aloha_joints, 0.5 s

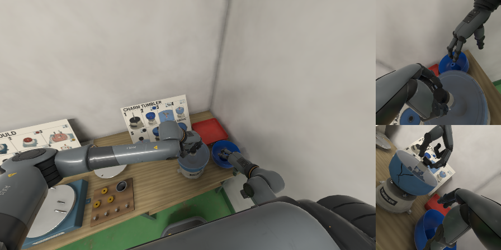R joints -51 20 -6 137 25 -30 -21, 344 -289 154, 33 -1 -94, 90 28 32, 96, tips 17 -13 122, 29 106 123, 6 107 125, -13 40 67. L joints 61 35 -83 113 45 -49 31, 437 -124 218, 0 2 -100, -36 93 2, 35, tips 17 -22 123, 26 -73 124, 6 -73 124, -13 -41 58. Torso joints 818. Base. Head -14 49. Camera 126 -19 771, 64 -16 -75, -25 -97 0
[1.067, 0.607, -1.447, 1.968, 0.792, -0.851, 0.537, 0.36, 0.017, -0.022, 0.123, 0.026, -0.073, 0.124, 0.006, -0.073, 0.124, -0.013, -0.041, 0.058, -0.884, 0.341, -0.099, 2.398, 0.445, -0.526, -0.367, 1.00, 0.017, -0.013, 0.122, 0.029, 0.106, 0.123, 0.006, 0.107, 0.125, -0.013, 0.040, 0.067, 0.818, 0.000, 0.000, 0.000, -0.251, 0.848]

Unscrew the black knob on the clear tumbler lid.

[1.250, 0.492, -1.376, 1.637, 1.804, -0.954, -0.867, 0.38, 0.017, -0.020, 0.123, 0.026, -0.074, 0.124, 0.006, -0.074, 0.124, -0.013, -0.040, 0.064, -0.883, 0.341, -0.099, 2.397, 0.445, -0.527, -0.366, 1.00, 0.017, -0.013, 0.122, 0.029, 0.106, 0.124, 0.006, 0.107, 0.125, -0.013, 0.040, 0.067, 0.818, 0.000, 0.000, 0.000, -0.250, 0.848]
